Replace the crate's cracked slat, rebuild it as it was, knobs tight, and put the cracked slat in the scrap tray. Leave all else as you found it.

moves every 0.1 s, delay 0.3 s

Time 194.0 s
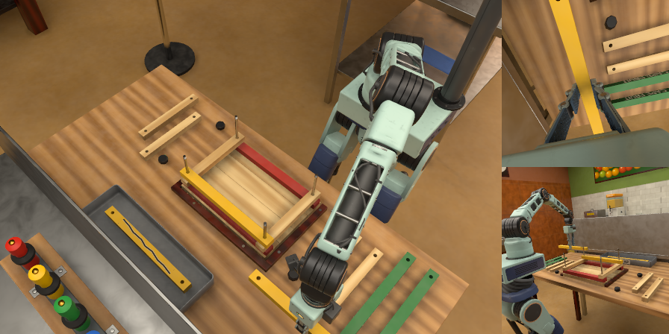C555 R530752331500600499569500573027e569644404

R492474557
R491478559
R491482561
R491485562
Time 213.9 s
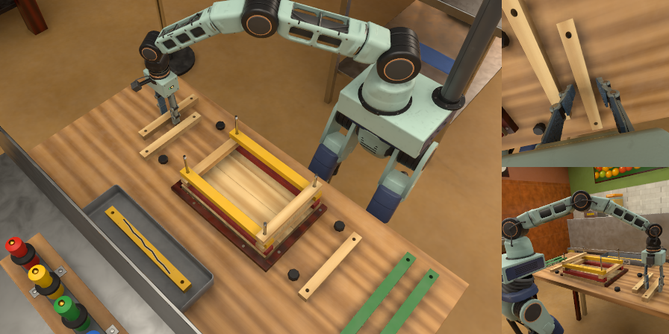C555 R429784506501600500428500570052e505673489

R500500500500500500462
hold
hold
hold
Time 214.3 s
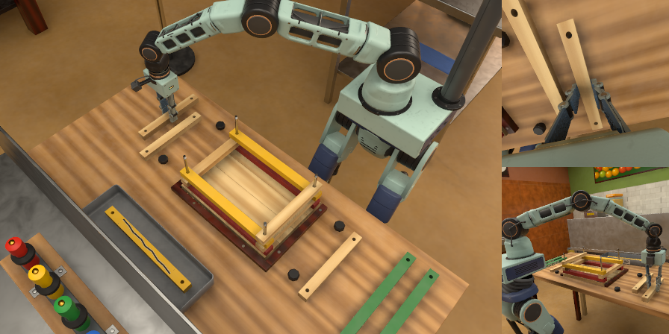C555 R429784506501600500428501570027e505673489

hold
R500487500
R501474499
R506463492
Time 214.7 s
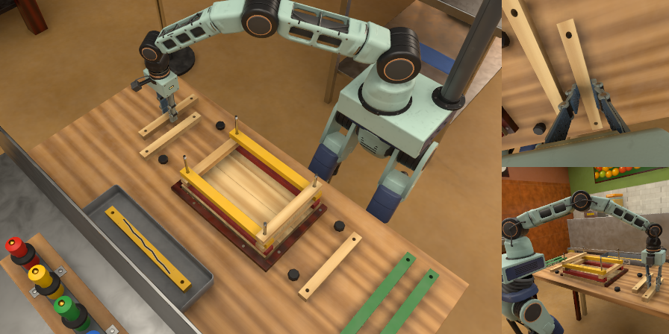C555 R429784506501600500428501570027e505673489

R513459483
R521457472
R528458464
R532462459
